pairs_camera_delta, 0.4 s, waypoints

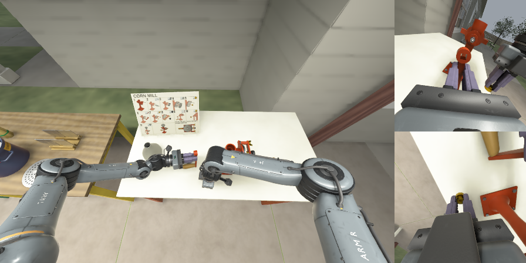R 50 264 698, -4 52 85, 15 -84 52, 17. L -14 140 728, 98 -11 17, 20 71 -68, 15. Base. Camera 830, 0 -53 -85

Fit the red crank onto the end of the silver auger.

R: position x=+0 y=+0 z=+0 grip=-16 | L: position x=+43 y=-8 z=-7 rotation rx=+11.9 ry=+10.0 rz=+7.8 grip=-15 | base forward=+0 left=+0 turn_left=+0.0
